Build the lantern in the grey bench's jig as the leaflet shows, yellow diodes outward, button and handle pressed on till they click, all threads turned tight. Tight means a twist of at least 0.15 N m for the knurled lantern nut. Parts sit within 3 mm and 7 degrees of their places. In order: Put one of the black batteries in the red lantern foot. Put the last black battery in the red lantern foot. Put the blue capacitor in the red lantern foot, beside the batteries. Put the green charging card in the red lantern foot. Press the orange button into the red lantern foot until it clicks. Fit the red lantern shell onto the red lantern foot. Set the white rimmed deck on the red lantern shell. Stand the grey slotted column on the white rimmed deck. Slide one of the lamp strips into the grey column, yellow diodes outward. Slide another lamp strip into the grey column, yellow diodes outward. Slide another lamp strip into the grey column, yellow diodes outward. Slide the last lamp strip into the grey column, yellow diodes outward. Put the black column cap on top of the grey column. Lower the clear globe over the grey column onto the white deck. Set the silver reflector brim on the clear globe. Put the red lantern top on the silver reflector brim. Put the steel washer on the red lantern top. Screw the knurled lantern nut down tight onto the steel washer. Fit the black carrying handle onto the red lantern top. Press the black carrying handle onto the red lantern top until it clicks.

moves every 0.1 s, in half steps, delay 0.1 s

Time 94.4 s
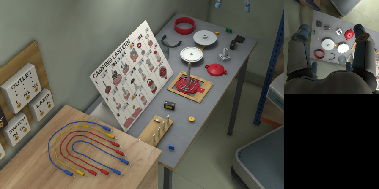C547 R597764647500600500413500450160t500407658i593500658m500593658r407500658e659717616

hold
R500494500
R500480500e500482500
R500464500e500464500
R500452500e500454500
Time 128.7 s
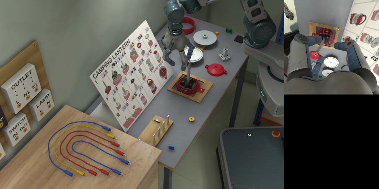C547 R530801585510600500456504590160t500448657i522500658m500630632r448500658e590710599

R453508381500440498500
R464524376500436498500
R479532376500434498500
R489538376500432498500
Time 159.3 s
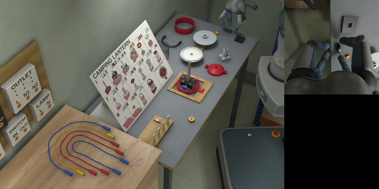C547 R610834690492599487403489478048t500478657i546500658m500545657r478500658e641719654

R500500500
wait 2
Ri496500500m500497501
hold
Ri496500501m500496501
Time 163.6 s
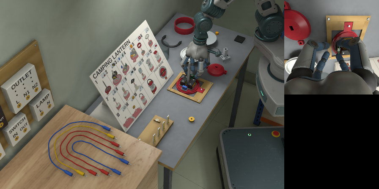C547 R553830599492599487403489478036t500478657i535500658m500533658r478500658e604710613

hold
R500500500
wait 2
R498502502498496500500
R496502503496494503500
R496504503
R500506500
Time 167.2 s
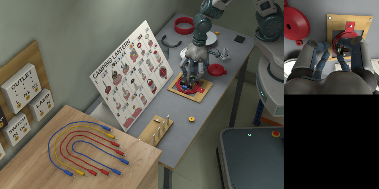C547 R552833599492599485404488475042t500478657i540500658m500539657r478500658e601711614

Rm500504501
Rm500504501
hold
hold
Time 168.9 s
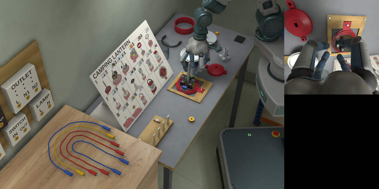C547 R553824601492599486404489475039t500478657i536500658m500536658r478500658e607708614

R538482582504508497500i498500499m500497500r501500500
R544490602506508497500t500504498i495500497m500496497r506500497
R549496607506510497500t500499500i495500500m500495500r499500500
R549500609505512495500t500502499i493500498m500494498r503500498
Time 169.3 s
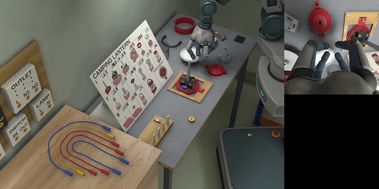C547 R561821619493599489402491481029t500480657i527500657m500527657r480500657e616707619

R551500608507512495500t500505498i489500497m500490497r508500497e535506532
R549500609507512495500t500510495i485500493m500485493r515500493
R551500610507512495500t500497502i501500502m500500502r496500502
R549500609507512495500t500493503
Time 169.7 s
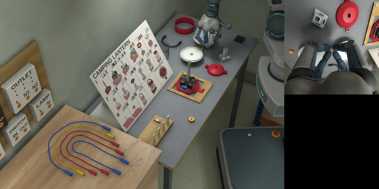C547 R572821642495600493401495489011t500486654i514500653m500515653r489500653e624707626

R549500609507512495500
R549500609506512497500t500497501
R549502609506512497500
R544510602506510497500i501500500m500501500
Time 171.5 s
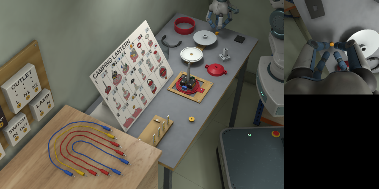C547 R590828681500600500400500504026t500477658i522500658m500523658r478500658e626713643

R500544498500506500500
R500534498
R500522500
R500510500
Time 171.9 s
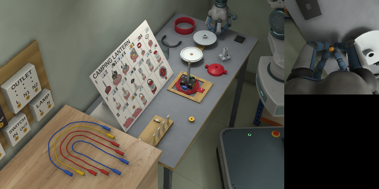C547 R589836681500600500400500507026t500477658i522500658m500523658r478500658e623716646

R500504500
hold
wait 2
Rt500506500i495500500m500495500r505500500
hold
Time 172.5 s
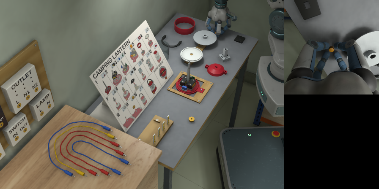C547 R589837681500600500400500507026t500477658i522500658m500523658r478500658e622717647

Rt500506500i495500500m500495500r505500500
Rt500506500i495500500m500495500r505500500
Rt500502500i497500500m500497500r503500500
Rt500507496i489500495m500489495r511500495
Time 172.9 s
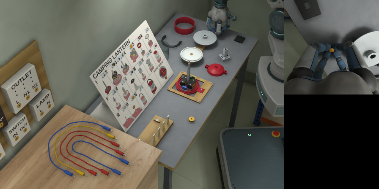C547 R589837681500600500400500507013t500485658i517500658m500517658r484500658e622717647

Rt500514491i479500487m500478487r521500487
Rt500516490i475500484m500475484r525500484
Rt500514492i478500486m500477485r523500486
Rt500516491i475500484m500474483r525500484
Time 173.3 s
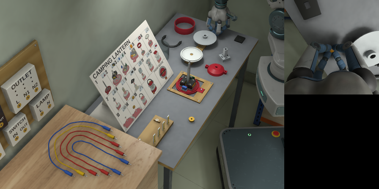C547 R589837681500600500400500507009t500487656i514500657m500515657r486500657e622717647

Rt500517490i474500483m500473482r527500482
Ri473500482m500472482
hold
R500496500
R500482498m500472481
R500464492e523486479
R504446465500498500500
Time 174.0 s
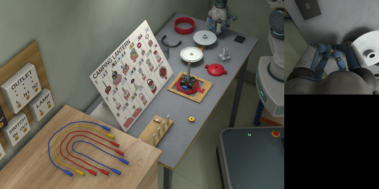C547 R589836681500600500400500507009t500487656i514500657m500515657r486500657e623716646

R508436435500494500500
R508440405500492500500
R507454387500492500500
R497470376500492498500
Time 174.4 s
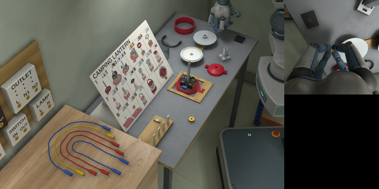C547 R590823669500600501400500504009t500487656i514500657m500515657r486500657e631709634

R484480375498490498500
R472488375498488498500e514492465
R464494376498488498500e504498479
R459500378498488500500
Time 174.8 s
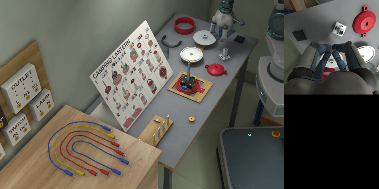C547 R588819643500600501400500497009t500487656i514500657m500515657r486500657e637705622

R453504379498488500500
R447506380498488500500
R447506382498490498500
R447506382498490500500
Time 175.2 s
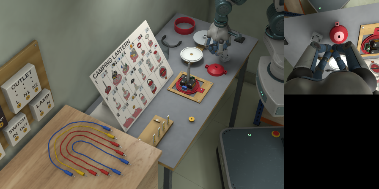C547 R578819618500600501401500489009t500487656i514500657m500515657r486500657e632705618

R445508382498490500500
R446510384498490500500
R446516388498490500500
R453532401498492500500
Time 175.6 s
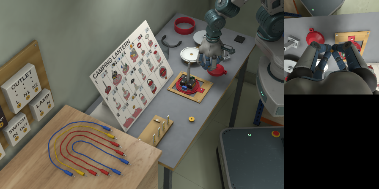C547 R567821594501600501402501482009t500487656i514500657m500515657r486500657e617706610

R465548421498494500500e430528450
R480550457
R493540487498498502500
R498522500
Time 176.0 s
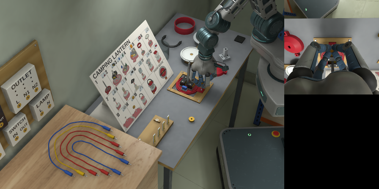C547 R559829577501600501403501477009t500487656i514500657m500515657r486500657e602711599

R500508502
hold
hold
Rt500516491r528500481
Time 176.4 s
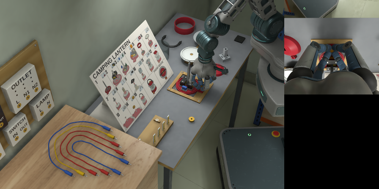C547 R559832577500600500403500477009t500487656i514500657m500515657r486500657e601712599

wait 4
R500502500
R500504502
R500504502
hold
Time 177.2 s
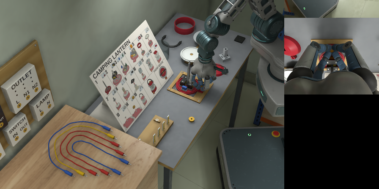C547 R559832577500600500403500477009t500487656i514500657m500515657r486500657e601712599

R500504500
R500506500
R500506500
R500504500
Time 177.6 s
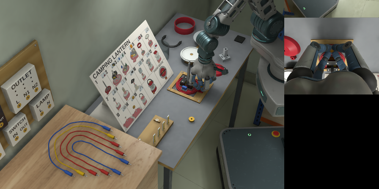C547 R559833577500600500403500477009t500487656i514500657m500515657r486500657e600712598

hold
hold
R500500500
hold
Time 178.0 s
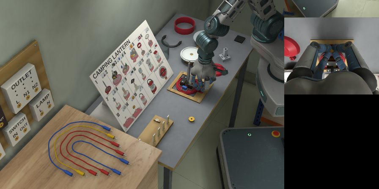C547 R559834577500600500403500477009t500487656i514500657m500515657r486500657e600712598

hold
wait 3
R500504500
R500506500
R500506500
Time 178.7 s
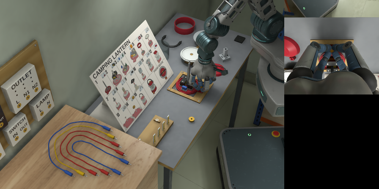C547 R559834577500600500403500477009t500487656i514500657m500515657r486500657e599712598

R500506500
R500506500
R500510500m500471480
R500512500
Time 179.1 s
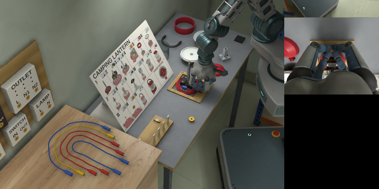C547 R559835577500600500403500477009t500487656i514500656m500515657r486500656e599713598

R500514500
R500516500i472500481r528500480
Rt500519489
R500518500
R500516500t500519488i471500480m500471480r529500480
R500512500m500470480
R500508500i470500479m500470479r530500479
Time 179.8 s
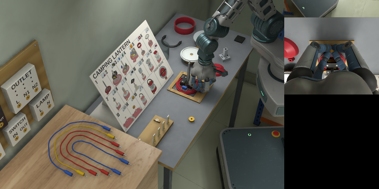C547 R559836577500600500403500477009t500487656i514500656m500514656r486500656e598713597

R500504500t500520487i469500478m500469478r531500478
R500500500t500521487i468500477m500468477r532500477
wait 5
Rt500511494i483500490m500482490r517500490
Rt500499500i501500500m500499500r501500500
Rt500498500i502500500m500502500r498500500
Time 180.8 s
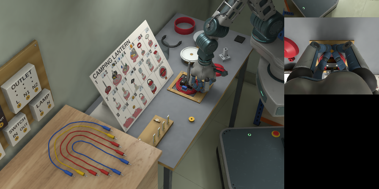C547 R559835577500600500403500477009t500487656i514500656m500515656r486500656e598713597

Rt500497500i503500500m500503500r497500500
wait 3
Rm500501500
hold
Rm500502500
hold
R500498500m500501500
R500484500
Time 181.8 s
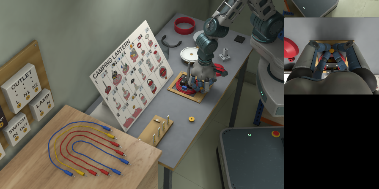C547 R559836577500600500403500477016t500483656i518500657m500519656r483500656e598713597

R500470500t500499500i501500500r499500500
R500466500t500498501i502500501m500501501r498500501
R500472500t500497501
R500484500i502500501r498500501
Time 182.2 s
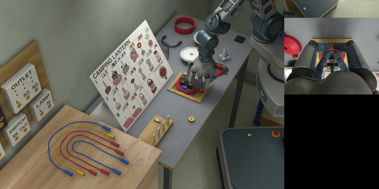C547 R559830577500600500403500477018t500482657i519500657m500519657r482500657e602711599

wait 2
Rr499500500
hold
Rt500496500i504500500m500507499r493500499
Rm500513502r488500502
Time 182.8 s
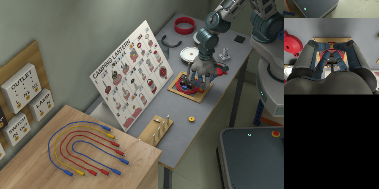C547 R559829577500600500403500477021t500480657i520500657m500520657r480500657e603710600

Ri504500500m500517505r483500505
Rm500517504r483500504
Rm500518503r482500503
Rm500518502r482500502
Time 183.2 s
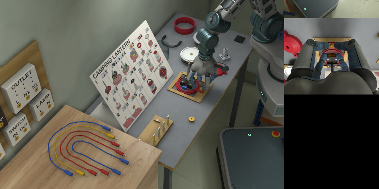C547 R559829577500600500403500477042t500476657i524500658m500538661r463500661e603710600

Rm500518501r482500501
Rm500518500r482500500
Rm500518499r482500499
Rm500518498r482500498
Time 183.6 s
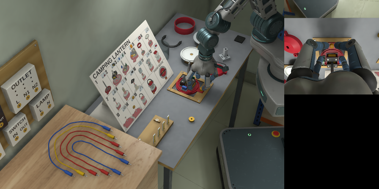C547 R559829577500600500403500477063t500476657i524500658m500558662r442500662e603710600

Rm500518498r482500498
Rm500518497r482500497
Rm500514497r486500497
R500496500m500512497r489500497
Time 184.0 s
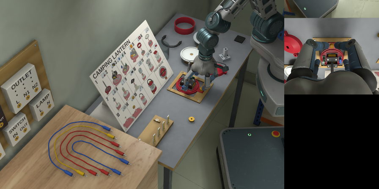C547 R559829577500600500403500477084t500476657i524500658m500579660r421500660e603710600

R500480500m500509498r491500498
R500458500
R498426500m500506499r495500499
R499404506m500506499r495500499
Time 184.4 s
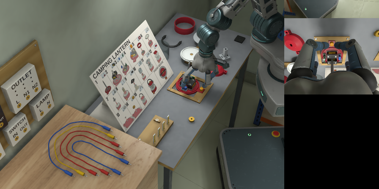C547 R559822577500600500403500477095t500476657i524500658m500590658r411500657e606709601

R501406536502498500500m500506499r495500499
R501426571502496500500m500506498r495500499
R501462600502496500500r495500499
R500494616502496502500r495500499
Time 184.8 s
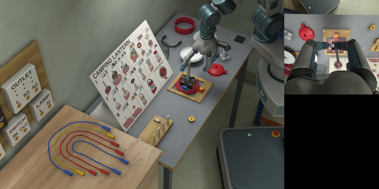C547 R559805587499600500403499475102t500476657i524500658m500597656r405500656e618705608

R501516622502496502500r497500499
R501522624502496502500
R501524622502496502500
R500524620503496504500
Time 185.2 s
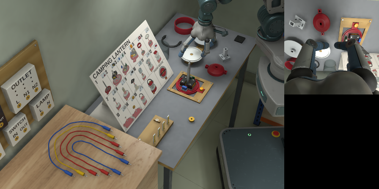C547 R559808612498600501404499472103t500476657i524500658m500598655r401500655e622705615

R503524622503494504500e498512535
R501522622503494504500e495516540
R503522622505496503500
R500524620505496503500
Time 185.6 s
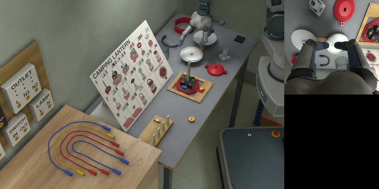C547 R560813638496600501405497468103t500476657i524500658m500598655r401500655e621707622

R500524620503496504500
R501522622503496504500
R501522622503496504500
R500524618503496504500
